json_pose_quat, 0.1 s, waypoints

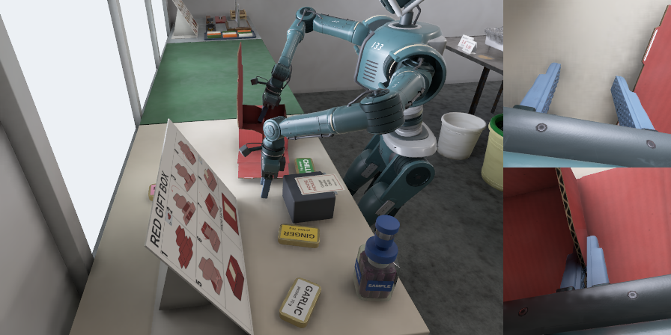R 503 -116 28, 38 6 -92, 6 -100 -4, 3. L 470 360 15, 17 4 -98, 6 -100 -3, 60. Base. Camera 437 1251 678, 7 -83 -55, -100 -7 -2
{"right": {"position": [0.503, -0.116, 0.028], "rotation": [0.025, -0.980, -0.027, -0.196], "gripper": 0.003}, "left": {"position": [0.470, 0.360, 0.015], "rotation": [0.016, -0.996, -0.028, -0.086], "gripper": 0.060}, "base": [0.000, 0.000, 0.000]}

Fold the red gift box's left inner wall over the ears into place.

{"right": {"position": [0.504, -0.119, 0.010], "rotation": [0.046, -0.979, -0.027, -0.197], "gripper": 0.000}, "left": {"position": [0.478, 0.348, 0.015], "rotation": [0.022, -0.995, -0.034, -0.087]}}
